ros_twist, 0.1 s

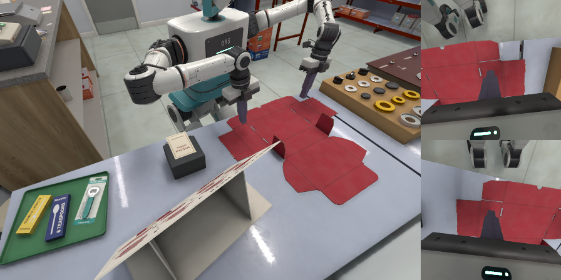R 378 -103 64, 7 12 -99, 17 98 13, 0. L 435 227 64, 3 -14 -99, 17 98 -13, 0. Base. Camera 792 -577 603, -55 41 -73, 62 78 -3

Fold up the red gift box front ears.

right_twist: {linear: {x: -0.185, y: -0.093, z: -0.068}, angular: {x: -0.16, y: 0.16, z: 0.04}}
right_gripper: {position: 0.000}
left_twist: {linear: {x: -0.144, y: 0.156, z: -0.066}, angular: {x: 0.19, y: 0.07, z: -0.04}}
left_gripper: {position: 0.000}
cmd_vel: {linear: {x: 0.000, y: 0.000}, angular: {z: 0.00}}
